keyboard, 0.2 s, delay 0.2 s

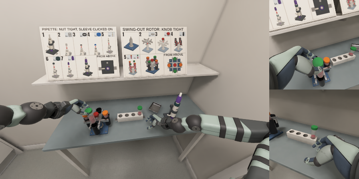R 86 519 347, -65 76 -3, -3 1 100, 27, tips 12 12 105, 13 66 105, 5 36 62, -8 34 55. L -244 356 317, 58 80 18, 29 1 -96, 18, tips 13 -18 105, 13 -60 105, 5 -38 52, -8 -36 47. Base. Head -12 35. Camera 612, 0 58 82, 100 0 0

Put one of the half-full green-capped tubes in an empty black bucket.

L> a1 f1 s1 x15
